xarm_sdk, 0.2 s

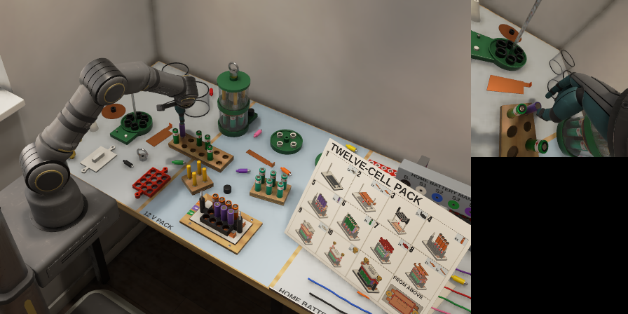R 550 -20 917, 0 0 -100, 71 71 0, 15, tips 12 20 104, 13 59 105, 5 37 62. Base. Camera -459 -913 2029, 60 40 -69, 56 -83 0
arm.set_servo_cartesian([550.4, -19.5, 917.1, -180.0, 0.0, 135.0])
arm.set_gripper_position(160)
arm.move_thumb(12.3, 20.1, 104.3)
arm.move_index(12.9, 59.0, 105.4)
arm.move_middle(5.1, 36.8, 62.0)
base.move(0.0, 0.0, 0.0)

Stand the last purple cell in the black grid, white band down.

arm.set_servo_cartesian([550.2, -19.7, 913.3, -180.0, 0.0, 135.0])
arm.set_gripper_position(165)
arm.move_thumb(12.5, 20.6, 104.3)
arm.move_index(12.9, 58.3, 105.4)
arm.move_middle(5.1, 36.9, 62.2)
